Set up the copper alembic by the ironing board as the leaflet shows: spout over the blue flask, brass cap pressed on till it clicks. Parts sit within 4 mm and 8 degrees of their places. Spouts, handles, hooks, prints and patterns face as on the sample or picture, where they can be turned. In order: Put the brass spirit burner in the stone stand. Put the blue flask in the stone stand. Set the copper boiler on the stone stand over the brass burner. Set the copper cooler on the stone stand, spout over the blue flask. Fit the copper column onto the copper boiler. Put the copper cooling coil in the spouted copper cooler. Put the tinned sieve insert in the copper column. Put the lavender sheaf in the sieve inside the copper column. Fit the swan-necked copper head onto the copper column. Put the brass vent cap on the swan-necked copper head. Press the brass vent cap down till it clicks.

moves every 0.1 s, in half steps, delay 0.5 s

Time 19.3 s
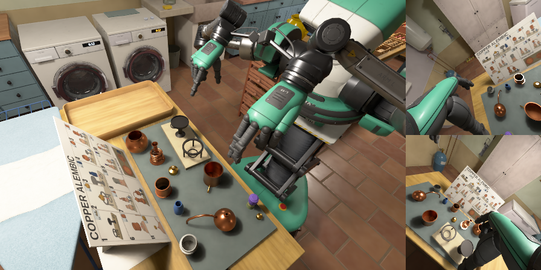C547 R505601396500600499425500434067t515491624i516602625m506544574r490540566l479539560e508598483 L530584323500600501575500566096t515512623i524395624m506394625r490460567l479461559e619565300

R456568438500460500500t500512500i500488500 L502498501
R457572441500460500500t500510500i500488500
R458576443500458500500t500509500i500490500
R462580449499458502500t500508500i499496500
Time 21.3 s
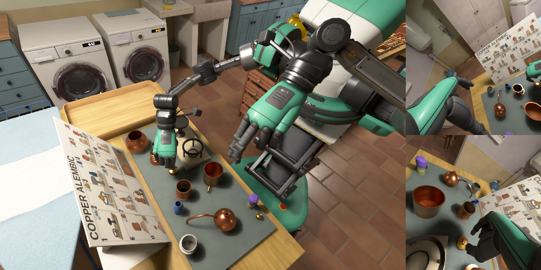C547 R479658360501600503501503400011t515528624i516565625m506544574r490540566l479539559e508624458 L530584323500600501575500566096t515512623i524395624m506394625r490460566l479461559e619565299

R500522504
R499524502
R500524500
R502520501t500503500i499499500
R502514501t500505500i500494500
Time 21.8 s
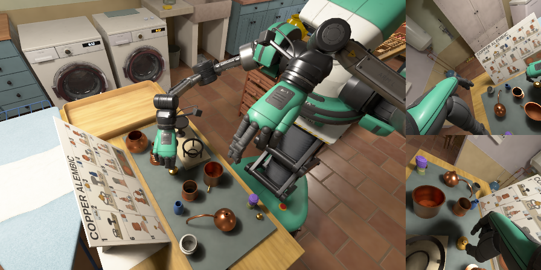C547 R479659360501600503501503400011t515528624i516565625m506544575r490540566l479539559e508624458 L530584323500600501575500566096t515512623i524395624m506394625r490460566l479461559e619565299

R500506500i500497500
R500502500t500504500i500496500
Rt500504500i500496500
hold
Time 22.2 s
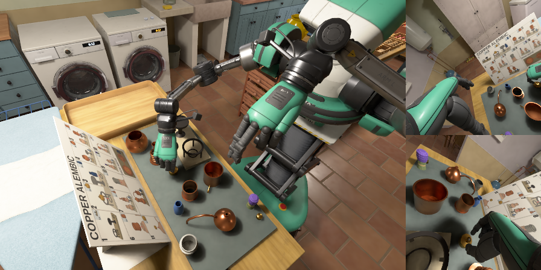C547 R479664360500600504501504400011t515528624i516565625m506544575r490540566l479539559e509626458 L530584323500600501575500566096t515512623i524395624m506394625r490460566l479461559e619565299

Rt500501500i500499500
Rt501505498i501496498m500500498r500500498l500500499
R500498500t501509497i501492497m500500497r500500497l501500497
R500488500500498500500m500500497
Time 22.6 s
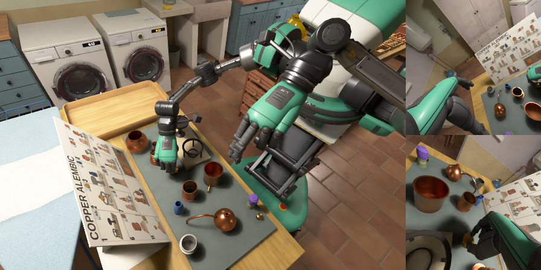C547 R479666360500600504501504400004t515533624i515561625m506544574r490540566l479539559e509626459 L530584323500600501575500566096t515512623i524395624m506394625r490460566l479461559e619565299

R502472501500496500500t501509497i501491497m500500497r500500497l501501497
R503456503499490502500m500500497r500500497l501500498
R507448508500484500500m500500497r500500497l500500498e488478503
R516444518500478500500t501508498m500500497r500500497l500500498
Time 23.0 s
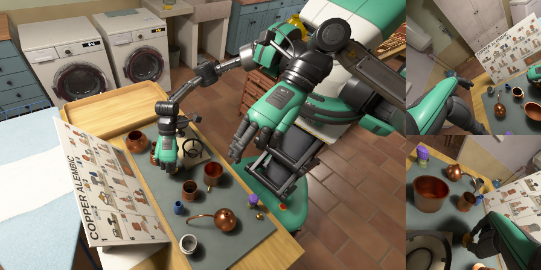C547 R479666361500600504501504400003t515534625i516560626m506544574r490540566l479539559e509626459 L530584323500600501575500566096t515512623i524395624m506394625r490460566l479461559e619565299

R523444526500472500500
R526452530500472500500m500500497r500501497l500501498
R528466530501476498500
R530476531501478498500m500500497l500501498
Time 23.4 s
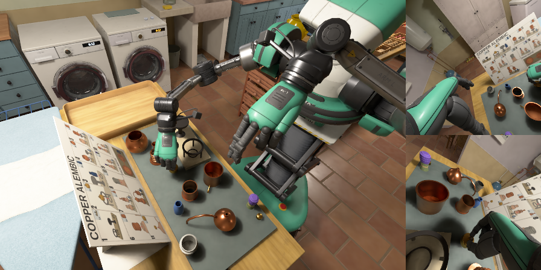C547 R479662361500600504504504400001t515535624i516559625m506544571r490540563l479540556e508625458 L530584323500600501575500566096t515512623i524395624m506394625r490460566l479461559e619565299

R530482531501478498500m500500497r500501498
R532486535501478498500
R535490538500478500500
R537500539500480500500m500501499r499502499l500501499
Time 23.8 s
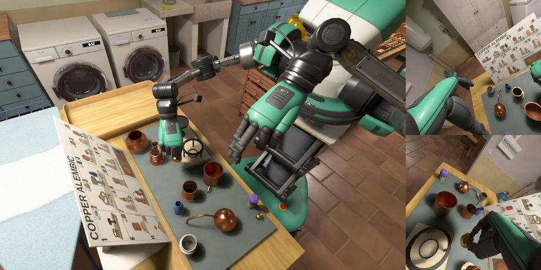C547 R483649365499600503524503403001t515535624i516559625m507544567r490540559l479540553e506620461 L530584323500600501575500566096t515512623i524395624m506394625r490460566l479461559e619565299

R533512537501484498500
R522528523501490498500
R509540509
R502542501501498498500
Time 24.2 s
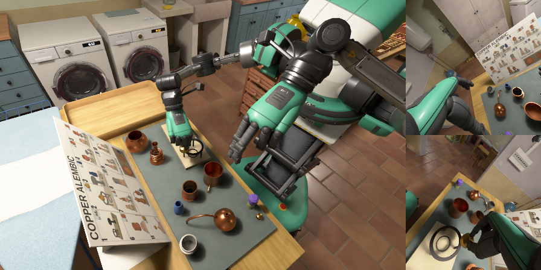C547 R490645373499600503540503408001t515535624i516559625m507544564r490541557l478541552e507618467 L530584323500600501575500566096t515512623i524395624m506394625r490460566l479461559e619565299

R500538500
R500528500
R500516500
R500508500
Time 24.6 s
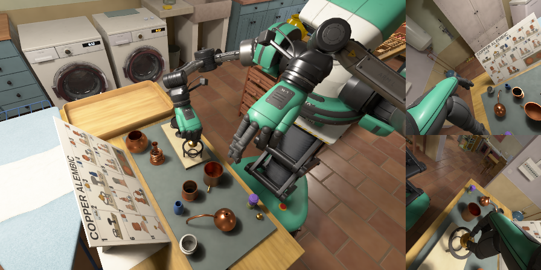C547 R496647380498600502550503414002t515535624i516559625m507545563r490543556l478542551e509618474 L530584323500600501575500566096t515512623i524395624m506394625r490460566l479461559e619565299

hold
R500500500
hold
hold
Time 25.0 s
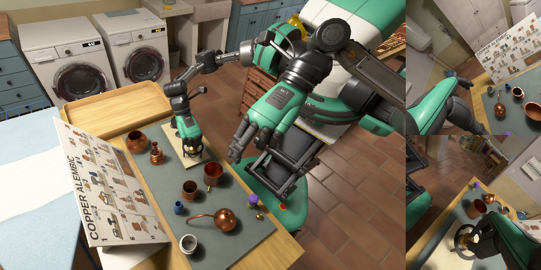C547 R497656380499600503551503414002t515535624i516559625m507545563r490543556l478542551e511620475 L530584323500600501575500566096t515512623i524395624m506394625r490460566l479461559e619565299

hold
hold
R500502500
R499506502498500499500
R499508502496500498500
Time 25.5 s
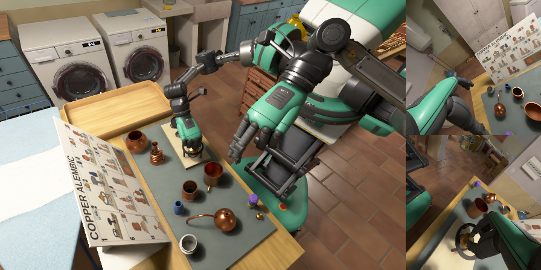C547 R497657380499600503551503414002t515535624i516559625m507545563r490543556l478542551e511620475 L530584323500600501575500566096t515512623i524395624m506394625r490460566l479461559e619565299

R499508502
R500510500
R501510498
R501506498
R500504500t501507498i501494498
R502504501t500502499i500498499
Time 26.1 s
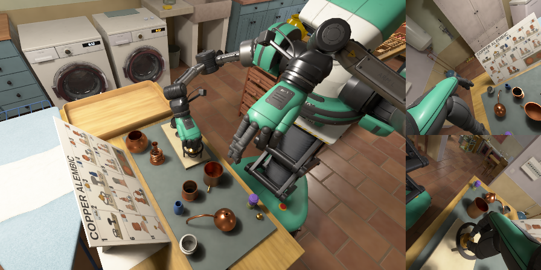C547 R496658380499600501551502414002t515535624i516559625m507545563r490543556l478542551e511620475 L530584323500600501575500566096t515512623i524395624m506394625r490460566l479461559e619565299

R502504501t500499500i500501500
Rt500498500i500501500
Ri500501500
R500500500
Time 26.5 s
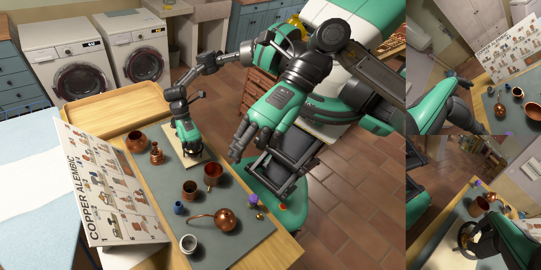C547 R496661380500600501551501414002t515535624i516559625m507545563r490543556l478542551e512621475 L530584323500600501575500566096t515512623i524395624m506394625r490460566l479461559e619565299

hold
hold
R500498500
R499488502
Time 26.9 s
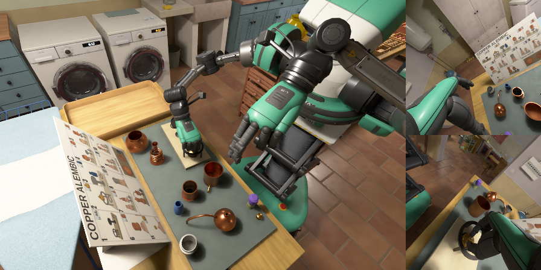C547 R496661380500600501551501414004t515534624i516560625m507545563r490543556l478542551e512621475 L530584323500600501575500566096t515512623i524395624m506394625r490460566l479461559e619565299

R501478503
R502466501m500500501
R501460498t500499500m500500502r500499502l500499501
R500464500i500501500m500499507r500498506l501498505
R500476500m500499504r500498505l500498504
R500486500t500499500m499499507r500497505l501498506
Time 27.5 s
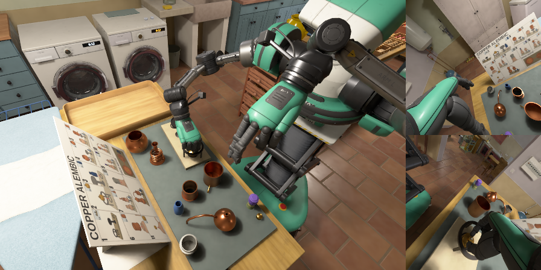C547 R496661380500600501551501414005t515533624i516561625m507545563r490543556l478542551e512621475 L530584323500600501575500566096t515512623i524395624m506394625r490460566l479461559e619565299

Rm499499505r500498503
Rm500500505r500499503l501500504
Rl500500502
Rm500500502r500501502
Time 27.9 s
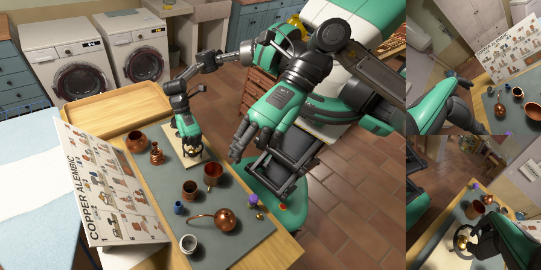C547 R496654380500600501551501414005t515533624i516561625m507545564r490542557l478541551e510619475 L530584323500600501575500566096t515512623i524395624m506394625r490460566l479461559e619565299

hold
Ri499501501
Rt500495501i500507502m500500504
Rt500482503i500520503m499505522
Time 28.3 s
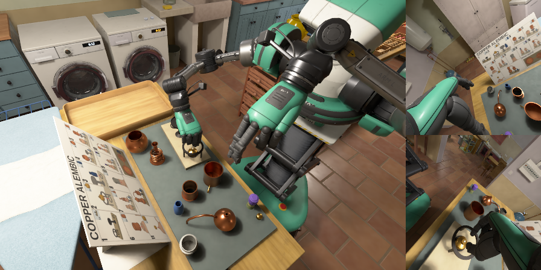C547 R496651380500600501551501414006t515531624i516562625m506543572r490539563l479539558e510619475 L530584323500600501575500566096t515512623i524395624m506394625r490460566l479461559e619565299

Rt500470502i502530501m498528544
Rt501467499i505530499m497551545r500500501
Rt501472496i506524496m501556527
Ri506514497m502534507
Rt500492498m503518499
hold
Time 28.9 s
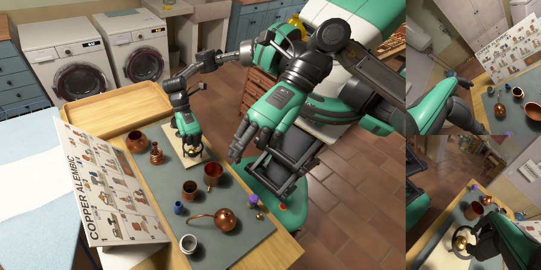C547 R496652380500600501551501414016t515526625i515571627m506543581r490540565l478539559e510619475 L530584323500600501575500566096t515512623i524395624m506394625r490460566l479461559e619565299

hold
R498490490500510500500t500503501i501497501m500496500
R496480476500522500500t500508502i501491501m500489501
R493482453500538500500t500511501i500488500m500487500
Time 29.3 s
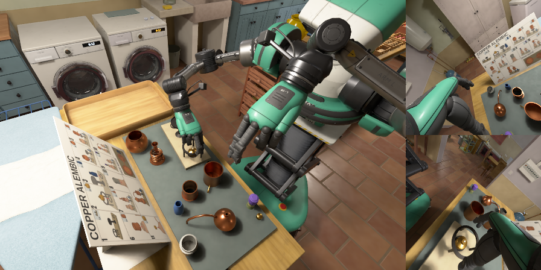C547 R496652380500600501551501414096t515490624i522604625m505600626r490540566l478539559e510619475 L530584323500600501575500566096t515512623i524395624m506394625r490460566l479461559e619565299

R492488432499554502500t500512500i500491499m500488500
R490492427499562502500t500511500i500491499m500488500e491506463
R490494431499564502500t500511500i500489500m500488500
R491496439497566501500t500513500i500487500m500488500
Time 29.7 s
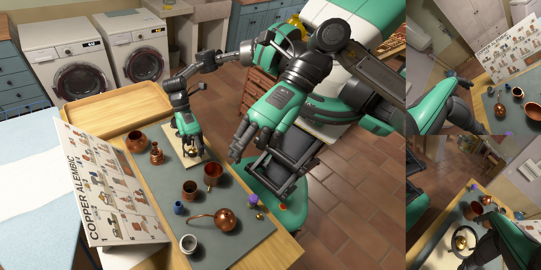C547 R496651379500600501548501413096t515488623i523604625m507605625r490540566l478539559e510619474 L530584323500600501575500566096t515512623i524395624m506394625r490460566l479461559e619565299

R492500441497566501500t500511500i500489500m500490500
R490500440499564502500t500509500i500495500m500495500
R492500441499564502500t500503500i500497500m500497500
R492500441499566502500t500503500
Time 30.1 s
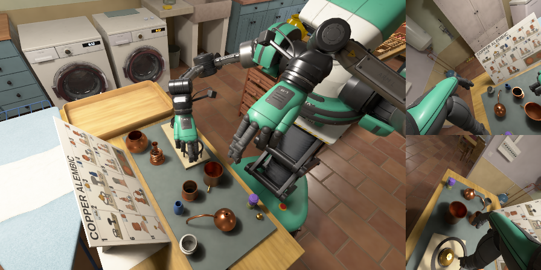C547 R494648366500600502514502401073t515502624i524590625m507589625r490540566l478539559e508620467 L530584323500600501575500566096t515512623i524395624m506394625r490460566l479461559e619565299

R489502442499566502500t500501500i500498500m500498500
R490502440499566502500t500506499i500496500m500496499r500501498l501501498
R490504436498566504500t500501500i500499500m500499500r500501500l501500500
R489508433500564504500m500501500
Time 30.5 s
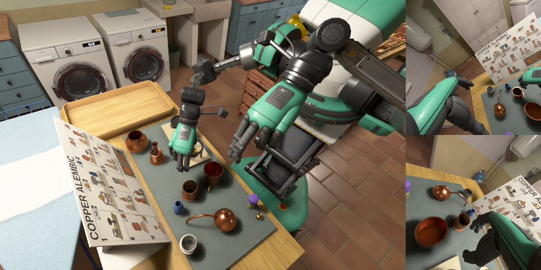C547 R492648353501600501466501406046t515515625i524577625m507576625r490540566l478539559e507624456 L530584323500600501575500566096t515512623i524395624m506394625r490460566l479461559e619565299

R490512431501560503500i500502500r500500501
R490514440499548502500
R491516456499534502500
R496516476502522501500
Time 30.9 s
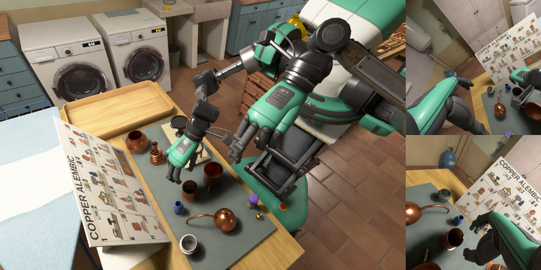C547 R490648340502600500426501433041t515518624i524574625m507574625r490540566l478539559e509627438 L530584323500600501575500566096t515512623i524395624m506394625r490460566l479461559e619565299

R499512488502512501500
R500508496499504502500
R501504498
hold
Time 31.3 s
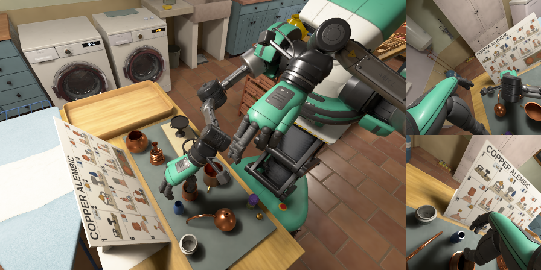C547 R488651326501600500405501470041t515519624i524575625m507575625r490541566l479539559e515625417 L530584323500600501575500566096t515512623i524395624m506394625r490460566l479461559e619565299

R500500500500502500500
hold
R500498500500500500500
hold
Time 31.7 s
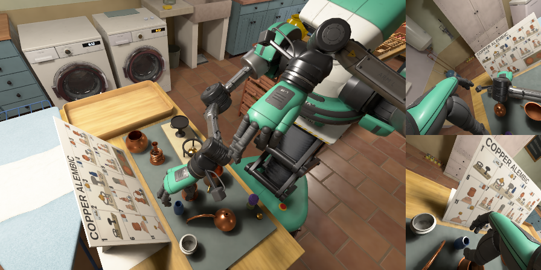C547 R487654323500600501402500480041t515519625i524575625m507575625r490540566l479539559e518624411 L530584323500600501575500566096t515512623i524395624m506394625r490460566l479461559e619565299

hold
R499512502
R499524502501500498500e499504506
R502534501e499506506
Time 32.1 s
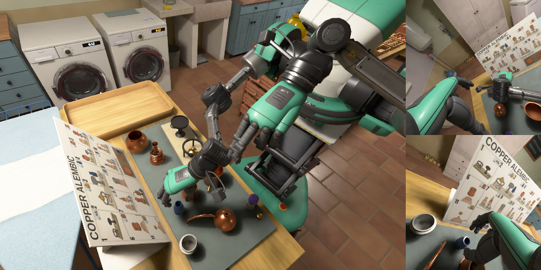C547 R487654322500600500402500481041t515519625i524575625m507575625r490540566l479539559e518624411 L530584323500600501575500566096t515512623i524395624m506394625r490460566l479461559e619565299

R501538498498500499500
R500538500
R499530502t500503500i500498500m500498500
R502520501t500506500i500492500m500492500
R502510501i500490500m500493500
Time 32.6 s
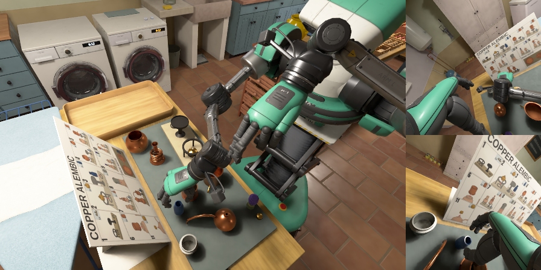C547 R487657323501600501402501481041t515519625i524575625m507575625r490540566l479539559e518625411 L530584323500600501575500566096t515512623i524395624m506394625r490460566l479461559e619565299

R500504500t500505500i500495500
R500502500t500504500i500497500m500496500
Rt500503499m500499500
Rt500509498i499495499m500496499r500500498l500501498
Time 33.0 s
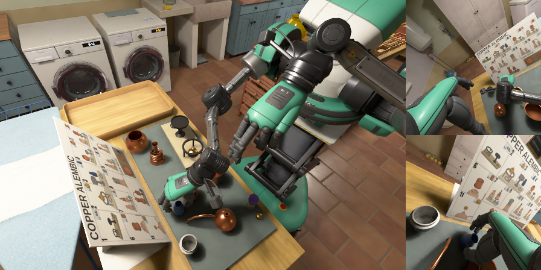C547 R487665323501600500402501481041t515519625i524575625m507575625r490540566l479539559e519627412 L530584323500600501575500566096t515512623i524395624m506394625r490460566l479461559e619565299

R500498500t501516496i499492498m499493497r500500497l500500497
R500488500t501516496
R500474500t501517495i499491497m500491497r500500497l501500498
R499460502500498500500t501516496i499490498r500500497l501501498
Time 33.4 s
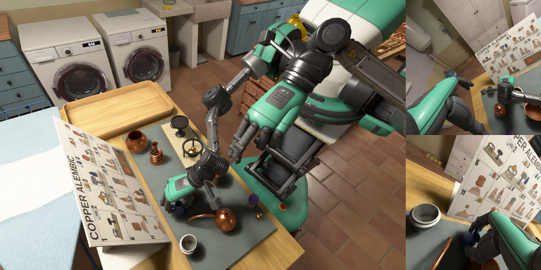C547 R487666323501600500402501481029t515524625i524567625m507568625r490540566l479539559e520628413 L530584323500600501575500566096t515512623i524395624m506394625r490460566l479461559e619565299

R500452504l501501498
R499450513500498500500r500500497l500500498
R499454522500496500500
R496458529i498492497r500501497l500500498
